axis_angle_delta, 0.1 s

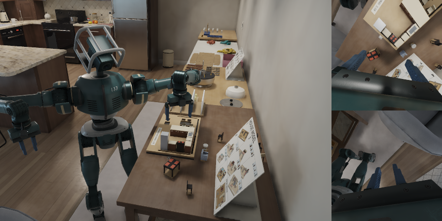R 351 -357 188, 0 0 -100, 43 -90 -1, 33. L 379 342 262, -1 1 -100, 0 100 1, 110. Base. Camera 1391 -76 855, -84 29 -46, 32 95 1

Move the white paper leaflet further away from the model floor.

right position: 0.0 0.0 0.0
left position: 0.0 0.1 0.0; rotation: -0.67 -0.75 0.01 0.3
